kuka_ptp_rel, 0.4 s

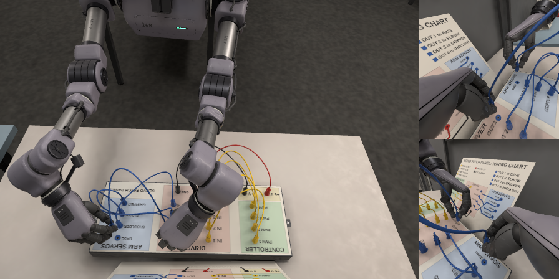R joints 68 -8 36 37 -73 -16, 739 -29 133, -16 46 -88, 86 50 10, 5, tips 15 36 124, 21 56 126, 5 55 125, -11 49 122, -29 51 110. L joints 67 -4 41 30 -81 -18, 732 113 126, -18 -29 -94, -86 50 1, 6, tips 14 -34 125, 21 -55 125, 5 -55 125, -11 -50 122, -29 -52 109. Torso joints 354. Base. Camera 980 212 839, -61 -2 -79, -9 99 4

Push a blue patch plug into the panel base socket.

R: PTP_REL {A1 0.28, A2 0.07, A3 -5.89, A4 0.96, A5 4.19, A6 -3.64}
R: GRIP(0.0)
L: PTP_REL {A1 -3.03, A2 -0.08, A3 1.37, A4 -0.05, A5 1.39, A6 -0.90}
L: GRIP(0.0)
